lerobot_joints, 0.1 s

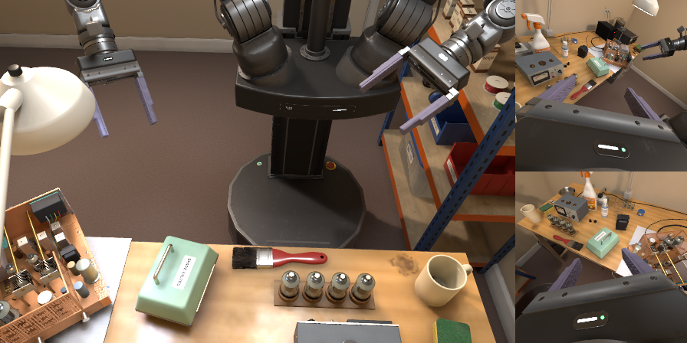R joints -22 -23 -62 120 17 45 80, 426 -419 296, 67 35 -65, 58 -79 17, 89. L joints -15 -19 -22 140 49 44 82, 411 89 351, 42 -78 -46, -83 -53 14, 110. Torso joints 554. Camera 1008 -142 853, -64 -2 -77, -3 100 1
{"right_j1.pos": -22.5, "right_j2.pos": -23.4, "right_j3.pos": -61.7, "right_j4.pos": 119.5, "right_j5.pos": 16.8, "right_j6.pos": 44.7, "right_j7.pos": 79.8, "right_grip.pos": 81, "left_j1.pos": -14.9, "left_j2.pos": -18.9, "left_j3.pos": -22.0, "left_j4.pos": 140.0, "left_j5.pos": 49.1, "left_j6.pos": 44.2, "left_j7.pos": 82.2, "left_grip.pos": 100, "t1.pos": 553.7}

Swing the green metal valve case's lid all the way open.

{"right_j1.pos": -19.6, "right_j2.pos": -18.9, "right_j3.pos": -56.7, "right_j4.pos": 122.5, "right_j5.pos": 19.1, "right_j6.pos": 36.8, "right_j7.pos": 88.2, "right_grip.pos": 77, "left_j1.pos": -14.9, "left_j2.pos": -18.9, "left_j3.pos": -22.1, "left_j4.pos": 140.0, "left_j5.pos": 49.1, "left_j6.pos": 44.3, "left_j7.pos": 82.2, "left_grip.pos": 100, "t1.pos": 553.7}
